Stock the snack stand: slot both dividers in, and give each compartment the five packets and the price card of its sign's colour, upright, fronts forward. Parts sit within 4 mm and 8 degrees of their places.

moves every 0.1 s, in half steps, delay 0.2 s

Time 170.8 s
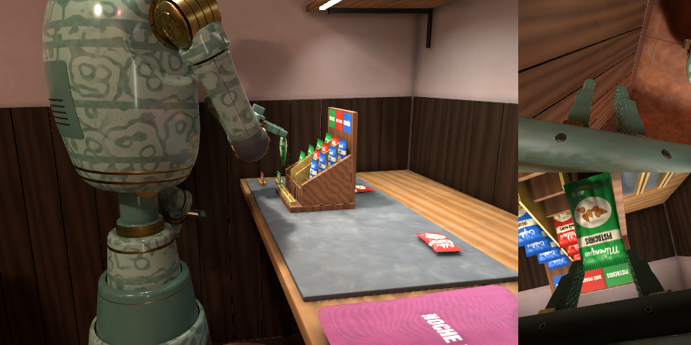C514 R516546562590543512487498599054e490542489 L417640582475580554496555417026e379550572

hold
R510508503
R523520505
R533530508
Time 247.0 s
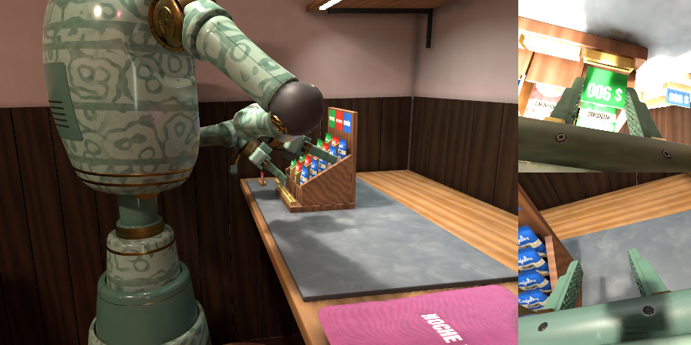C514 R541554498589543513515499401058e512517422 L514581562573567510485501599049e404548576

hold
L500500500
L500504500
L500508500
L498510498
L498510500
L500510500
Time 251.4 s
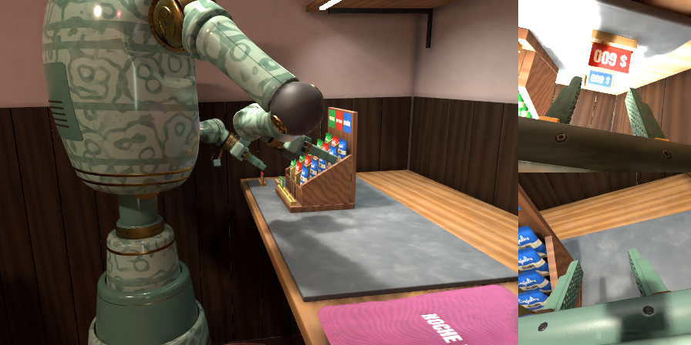C514 R541554498589543513515499401058e512517422 L498580600579560512486500599055e382543595

L502534498
L502544500500498500500
L500540500
L498526500
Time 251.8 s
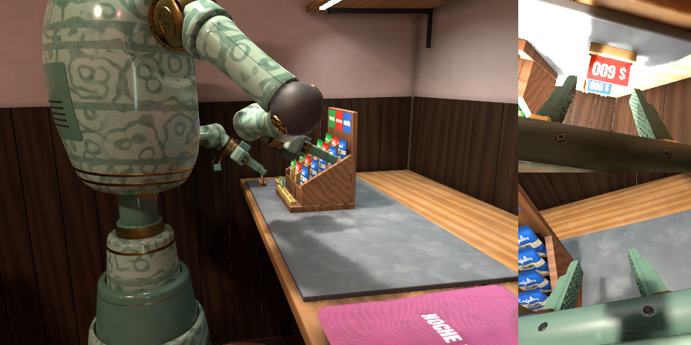C514 R541554498589543513515499401058e512517422 L498585599579560512486500599066e383543594

L498512500
hold
hold
hold
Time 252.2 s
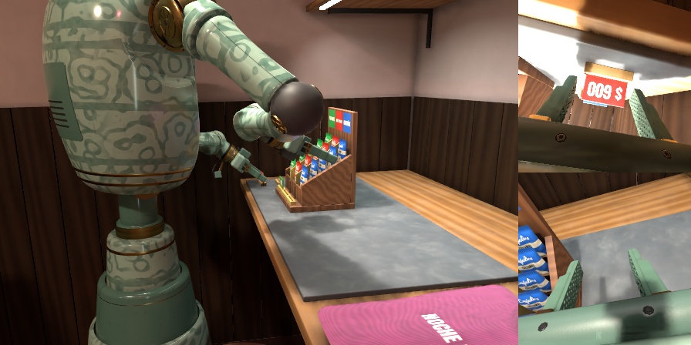C514 R541554498589543513515499401058e512517422 L498590600579560512485500599066e384544592

L500500500500500500480
hold
hold
L500498498
hold
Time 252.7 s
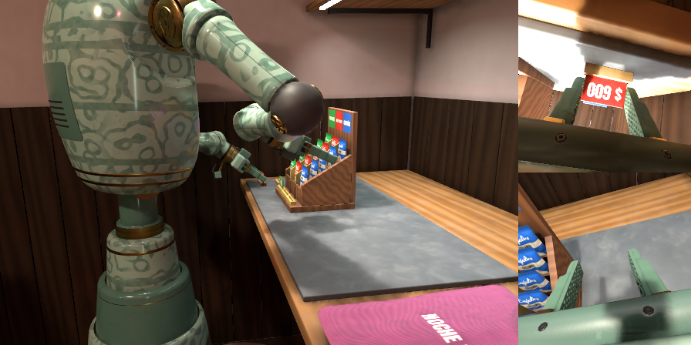C514 R541554498589543513515499401058e512517422 L498590600579560512485500599049e384544592

hold
hold
L500484500
L502468498
L508448487497500504500
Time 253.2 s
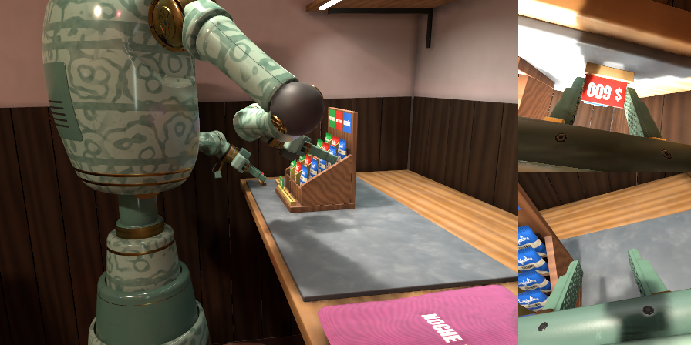C514 R541554498589543513515499401058e512517422 L498590599579560512485500599049e384544592

L518434469491502511500
L531426443486502518500
L540426422485502524500
L542434406487500524500
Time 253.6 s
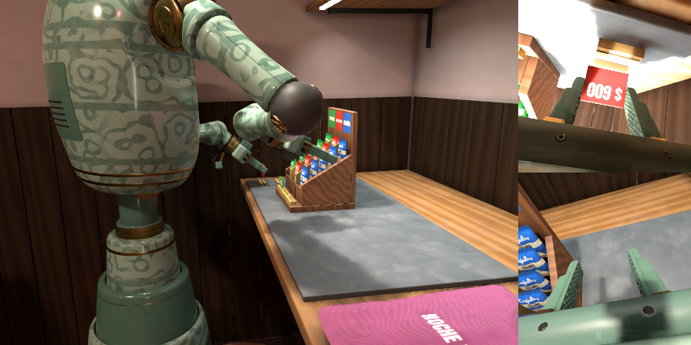C514 R541554498589543513515499401058e512517422 L499582598578562511485501599049e385543594

L541442394491498521500e594506447
L529462385498498512500e575512428
L521480380506498503500
L515506381513496490500
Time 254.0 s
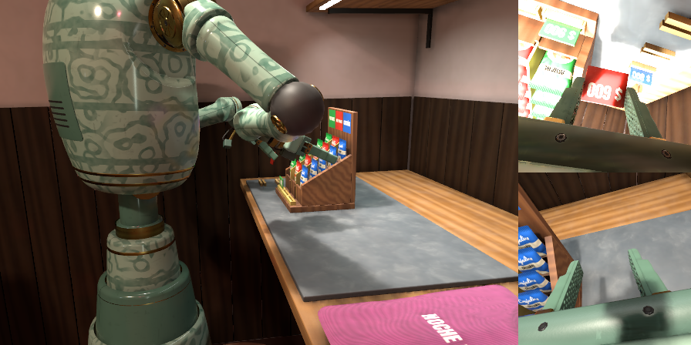C514 R541554498589543513515499401058e512517423 L507568581567574504484508598049e403543589

L514530389516498480500
L517552411514502472500
L518562437510506472500
L516556466506506481500
